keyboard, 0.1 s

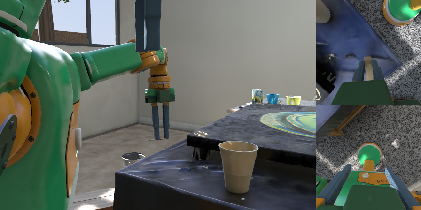R -15 -20 394, 0 100 0, 19 0 -98, 80. L 12 226 835, 5 99 -10, -94 1 -34, 17. Camera 347, 0 16 99, 100 0 0

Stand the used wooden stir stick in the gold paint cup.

L> d11 r14 s9 k3 q5 l1 x5
